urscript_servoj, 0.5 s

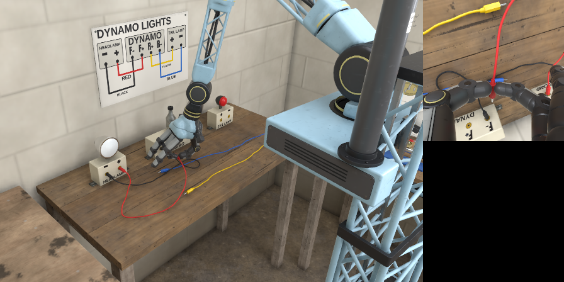R joints -1 56 13 118 -37 -4 -37, 623 181 927, 15 25 -96, 14 95 27, 3, tips 0 -15 157, 30 103 173, 0 11 160, -30 96 176. Torso joints 753. Base. Camera -369 865 1692, 66 -56 -50, -64 -77 3
servoj([-0.0174, 0.9774, 0.2208, 2.0560, -0.6407, -0.0771, -0.6381])
rq_move(251)
set_thumb([0.000, -0.015, 0.157])
set_index([0.030, 0.103, 0.173])
set_middle([0.000, 0.011, 0.160])
set_ring([-0.030, 0.096, 0.176])
set_torso([0.753])
set_base([0.000, 0.000, 0.0000])

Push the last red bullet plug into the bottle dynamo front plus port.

servoj([0.3221, 1.0671, 0.4607, 2.0322, -0.8294, -0.0038, -0.7678])
rq_move(255)
set_thumb([0.000, 0.003, 0.146])
set_index([0.030, 0.101, 0.174])
set_middle([0.000, -0.017, 0.139])
set_ring([-0.030, 0.094, 0.177])
set_base([0.000, 0.000, 0.0001])
